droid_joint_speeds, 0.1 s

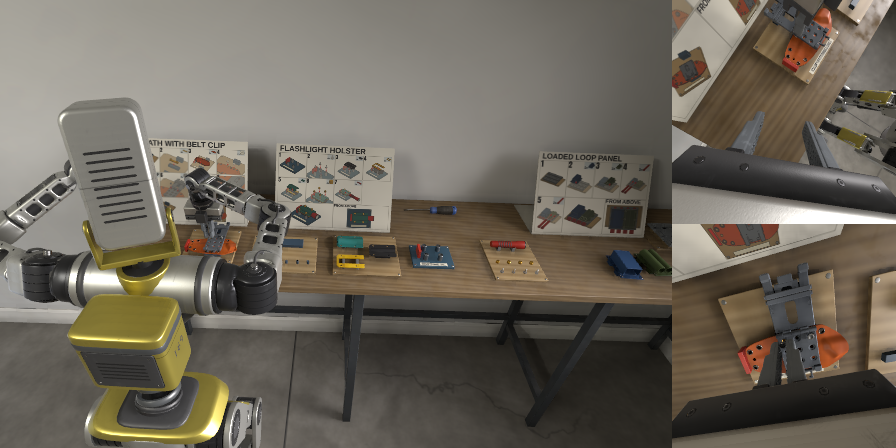R joints 82 2 -79 68 -104 96 63, 494 34 51, 3 0 -100, 3 -100 0, 8. L joints 63 64 -43 114 -83 91 -22, 418 234 145, 16 -39 -91, -93 -36 0, 54. Torso joints 383. Base. Camera -570 -392 916, 80 0 -60, 3 -100 4

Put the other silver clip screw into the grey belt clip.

[-0.09, 0.08, -0.02, 0.11, -0.05, -0.11, 0.03, 0.93, 0.00, 0.00, 0.00, 0.00, 0.00, 0.00, 0.00, 0.51, 0.000, 0.000, 0.000, 0.00]
